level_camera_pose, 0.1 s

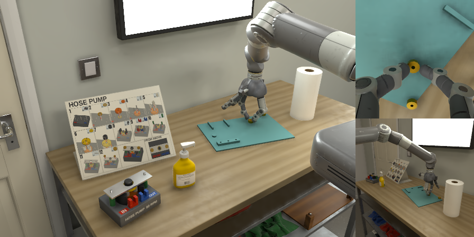R 307 666 1304, 0 100 0, -69 0 72, 15, tips 0 -21 175, 30 124 158, 0 18 178, -30 122 160. Base. Camera 1535, -1 46 89, 100 1 0
R577667576500600500431500572015t500500500i500500500m500500500r500500500 B500500500

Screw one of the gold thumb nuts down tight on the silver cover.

R577667576500600500431500572014t500502500i500501498m500498500r500504496
